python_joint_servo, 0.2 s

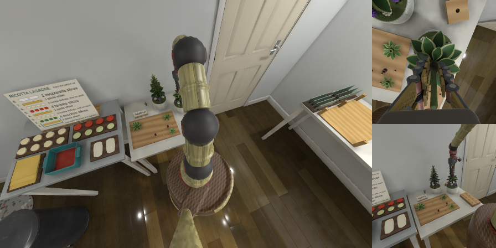R joints 48 17 37 72 0 54 -30, 452 -475 239, 0 0 -100, -32 -95 0, 15. Torso joints 243. Base. Camera 12 129 959, 27 -43 -86, -84 -54 0
arm.servo_j([0.845, 0.299, 0.642, 1.251, -0.003, 0.948, -0.519])
arm.gripper.move(0.015)
torso.move(0.243)
base.move(0.000, 0.000, 0.000)

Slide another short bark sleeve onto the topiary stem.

arm.servo_j([0.845, 0.300, 0.646, 1.252, -0.001, 0.938, -0.520])
arm.gripper.move(0.010)
